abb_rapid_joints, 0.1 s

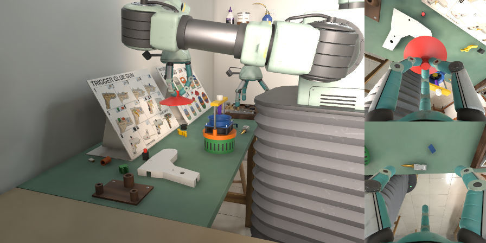R joints 106 64 -108 124 -117 100 -44, 398 -313 130, 0 0 -100, -31 -95 0, 131, tips 0 -73 146, 63 37 147, -64 36 147. L joints 100 24 -84 97 -124 123 12, 489 81 226, 2 1 -100, 94 -34 1, 16, tips 0 17 146, 14 -8 147, -13 -7 146. Torso joints 281. Base. Camera -61 838 385, 55 -79 -27, -82 -57 -3
T_ROB_R: MoveAbsJ [106.3,63.7,-108.1,123.6,-117.3,100.0,-44.0], vmax, fine, tool0;
T_ROB_R: g_MoveTo 130.7;
T_ROB_R: Set_thumb [0.0,-73.5,146.4];
T_ROB_R: Set_index [63.4,36.7,146.6];
T_ROB_R: Set_middle [-63.6,36.4,146.5];
T_ROB_L: MoveAbsJ [99.6,23.8,-83.7,97.5,-123.6,122.9,12.4], vmax, fine, tool0;
T_ROB_L: g_MoveTo 15.8;
T_ROB_L: Set_thumb [0.0,16.8,146.3];
T_ROB_L: Set_index [13.7,-8.1,146.6];
T_ROB_L: Set_middle [-13.1,-7.1,145.8];
Set_torso [280.7];
Set_base [0.0,0.0,0.0];

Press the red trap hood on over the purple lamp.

T_ROB_R: MoveAbsJ [106.6,63.7,-108.0,123.5,-117.1,100.3,-44.2], vmax, fine, tool0;
T_ROB_R: Set_thumb [0.0,-73.4,146.4];
T_ROB_R: Set_index [63.5,37.3,146.5];
T_ROB_R: Set_middle [-63.7,36.4,146.5];
T_ROB_L: MoveAbsJ [100.9,16.7,-79.8,98.6,-123.5,127.0,19.0], vmax, fine, tool0;
T_ROB_L: g_MoveTo 0.8;
T_ROB_L: Set_thumb [0.0,1.3,138.9];
T_ROB_L: Set_index [-4.6,4.8,135.3];
T_ROB_L: Set_middle [3.1,1.9,136.5];
Set_torso [278.0];
Set_base [0.0,0.1,0.0];
